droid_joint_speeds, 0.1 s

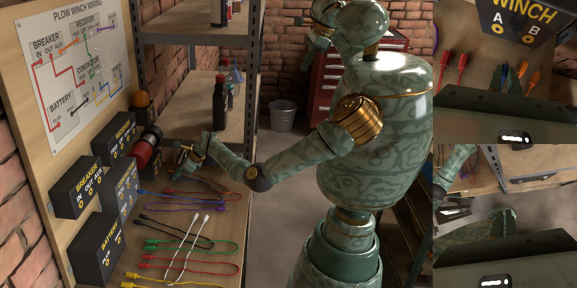R joints 131 36 -67 136 -98 118 -133, 264 -105 418, 32 12 -94, 35 -94 0, 6. L joints 51 13 -49 66 29 -83 85, 660 180 16, 61 22 -76, 33 -94 0, 14. Torso joints 355. Base. Camera 64 1118 794, 35 -79 -50, -92 -40 0

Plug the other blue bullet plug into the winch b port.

[0.00, 0.00, 0.01, 0.00, 0.00, 0.00, 0.01, 0.93, -0.04, 0.04, 0.04, 0.16, 0.04, -0.13, 0.03, 1.00, 0.000, 0.000, 0.000, 0.00]
